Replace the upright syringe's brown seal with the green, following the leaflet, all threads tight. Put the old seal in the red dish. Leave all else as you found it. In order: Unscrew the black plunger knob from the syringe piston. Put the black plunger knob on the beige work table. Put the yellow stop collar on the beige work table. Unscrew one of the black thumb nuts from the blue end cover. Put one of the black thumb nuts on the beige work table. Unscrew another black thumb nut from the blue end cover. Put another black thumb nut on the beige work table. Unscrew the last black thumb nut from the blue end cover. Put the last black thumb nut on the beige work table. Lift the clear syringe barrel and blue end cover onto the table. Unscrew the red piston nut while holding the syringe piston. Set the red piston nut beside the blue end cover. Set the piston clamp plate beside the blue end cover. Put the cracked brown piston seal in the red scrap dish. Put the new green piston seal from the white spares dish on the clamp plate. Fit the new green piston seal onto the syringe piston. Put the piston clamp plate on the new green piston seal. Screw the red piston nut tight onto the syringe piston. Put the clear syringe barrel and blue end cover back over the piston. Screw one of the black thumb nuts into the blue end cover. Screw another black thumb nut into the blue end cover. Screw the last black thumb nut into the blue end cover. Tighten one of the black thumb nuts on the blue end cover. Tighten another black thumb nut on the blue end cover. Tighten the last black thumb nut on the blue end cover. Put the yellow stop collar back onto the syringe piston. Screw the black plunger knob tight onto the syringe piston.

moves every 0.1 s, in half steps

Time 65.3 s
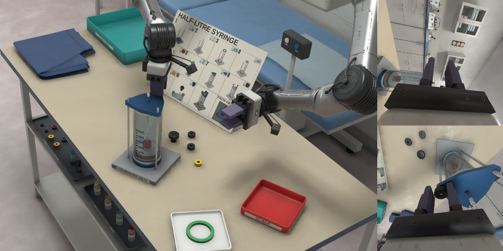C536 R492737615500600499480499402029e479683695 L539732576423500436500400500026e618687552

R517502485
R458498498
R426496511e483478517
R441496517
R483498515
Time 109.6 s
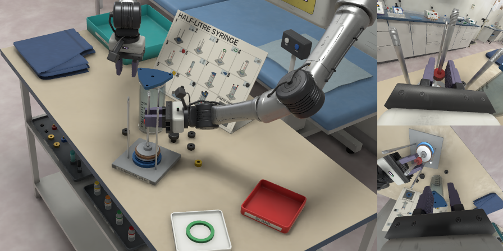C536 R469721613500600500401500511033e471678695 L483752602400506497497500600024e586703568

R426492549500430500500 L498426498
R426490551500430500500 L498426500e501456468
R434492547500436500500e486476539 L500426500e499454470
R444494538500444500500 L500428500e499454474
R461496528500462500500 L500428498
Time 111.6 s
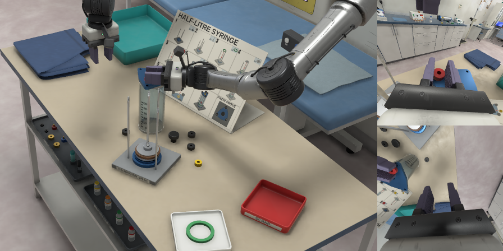C536 R449719627500600500415500447033e467672706 L481738638400505507507500600024e573700577

L502522500500500500516
hold
hold
L500504500500500498500
hold
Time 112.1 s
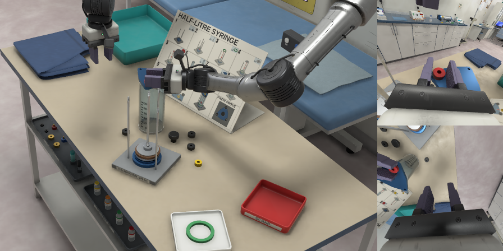C536 R449719627500600500415500447033e467672706 L481740638400505507507500600035e574701578

hold
hold
hold
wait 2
L500470498e493478488
L500438496e489458476
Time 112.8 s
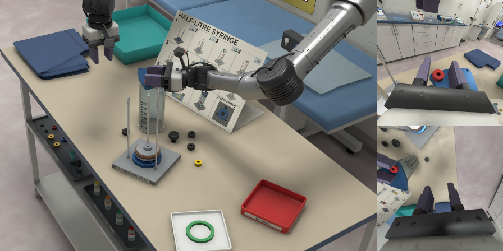C536 R449719627500600500415500447033e467672706 L481738638400505507507500600040e573700577

L499410482e494442460
L500402462500498500500e504438452
R502500500 L503422430500494500500e520442443
L504452400500492500500e536454440
L503478384500490500500e548468442
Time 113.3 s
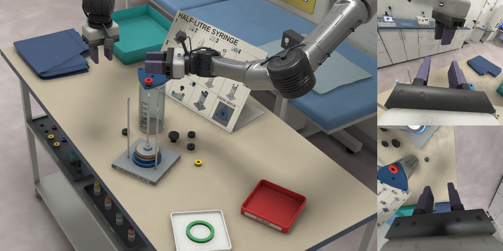C536 R449719627500600500415500447033e467672706 L482717621400506502502500600040e577685564

L503494382500490500500e552480450
L502528402500492502500e545506470
L503562428e534530491
L502588464500498500500e518550511
L501596486e507558524
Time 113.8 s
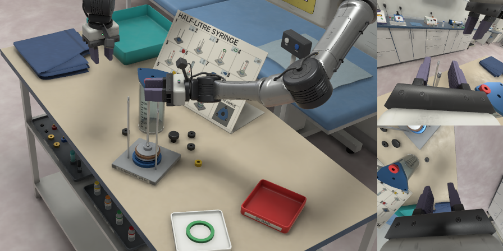C536 R449719627500600500415500447033e467672706 L483728602400505497497500600040e586688559

L500598500e499560534
L502598502e498558538
L502598502e498556542
L502598502e494554546
L500598500e492552550
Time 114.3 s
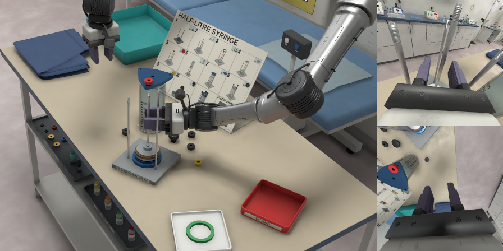C536 R449719627500600500415500447033e467672706 L483753602400505497497500600040e586703569

L500594500e490548554
L500582500
L500566500
L500554500
L502542500500500498474
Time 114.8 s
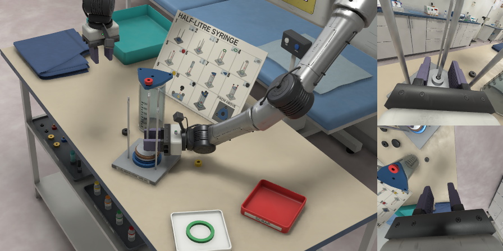C536 R449719627500600500415500447033e467672706 L483774602400505497497500600040e583714582

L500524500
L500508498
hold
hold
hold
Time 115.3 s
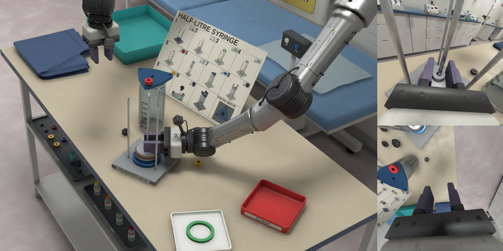C536 R449719627500600500415500447033e467672706 L483776602400506497497500600027e583715584

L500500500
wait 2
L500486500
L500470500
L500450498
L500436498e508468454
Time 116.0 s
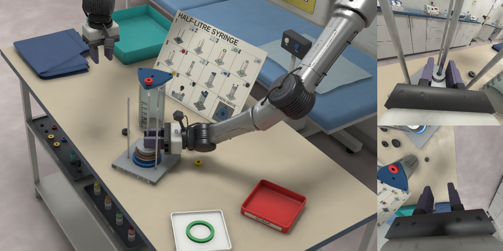C536 R449719627500600500415500447033e467672706 L483772602400506497497500600028e584713579

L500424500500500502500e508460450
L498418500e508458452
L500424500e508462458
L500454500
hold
